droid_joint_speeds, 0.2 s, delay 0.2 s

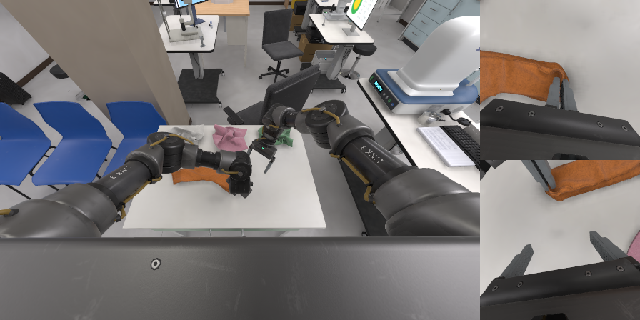R joints 75 1 -127 41 -52 45 1, 535 -85 855, -38 33 -86, 64 77 1, 108. L joints 60 -2 -107 88 -75 -49 139, 425 6 824, 34 3 -94, -62 -75 -25, 4. Torso joints 872. Base. Camera 120 -1 1553, 53 0 -85, 0 -100 0

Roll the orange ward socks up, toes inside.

[0.00, 0.02, 0.02, 0.03, 0.00, -0.02, 0.00, 0.01, -0.04, 0.36, 0.29, 0.15, 0.30, 0.30, -0.42, 0.94, -0.001, 0.000, 0.000, 0.00]
